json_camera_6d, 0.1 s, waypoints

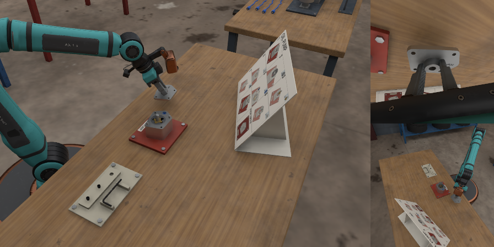R -86 -134 1279, 48 60 64, -16 -66 73, 27. Camera 815, 1 -75 -66
{"arm": {"position": [-0.086, -0.134, 1.279], "rotation": [-0.865, 0.451, 0.219, -0.159, -0.660, 0.734], "gripper": 0.027}}

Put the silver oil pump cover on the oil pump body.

{"arm": {"position": [-0.094, -0.100, 1.162], "rotation": [-0.859, 0.469, 0.206, -0.180, -0.654, 0.735], "gripper": 0.000}}
